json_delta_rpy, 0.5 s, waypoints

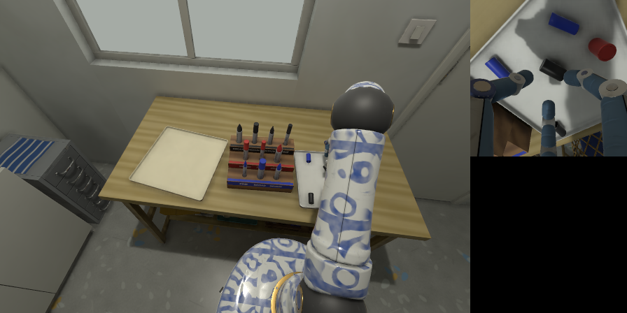R 568 -150 74, 0 1 -100, -91 -41 0, 43, tips 0 -29 147, 25 15 147, -25 15 147. Base. Camera 15 160 751, 61 8 -79, 13 -99 0

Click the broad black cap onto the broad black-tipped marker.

{"arm": {"position": {"x": 2.5, "y": -0.1, "z": -54.8}, "rotation": {"roll": -0.1, "pitch": -0.1, "yaw": -0.9}, "thumb": {"thumb_x": 0.0, "thumb_y": -0.1, "thumb_z": 0.0}, "index": {"index_x": 0.0, "index_y": -0.1, "index_z": -0.1}, "middle": {"middle_x": 0.0, "middle_y": -0.1, "middle_z": -0.1}}, "base": {"forward": 0.0, "left": -0.2, "turn_left": 0.0}}
